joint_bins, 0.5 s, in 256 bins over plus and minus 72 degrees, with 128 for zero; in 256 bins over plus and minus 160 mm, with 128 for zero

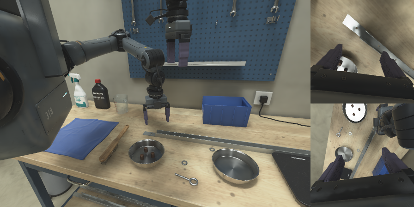R joints 153 -12 -135 83 -29 67 -160, 460 77 388, 0 1 -100, 3 100 1, 94. L joints 104 40 -112 119 -74 4 70, 409 187 105, 0 0 -100, 99 -12 0, 94. Torso joints 468. Base. Camera 232 -416 452, 26 89 -38, 95 -30 -5

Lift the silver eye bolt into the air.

103 147 133 143 110 94 142 255 128 128 128 128 128 128 128 255 128 128 128 128
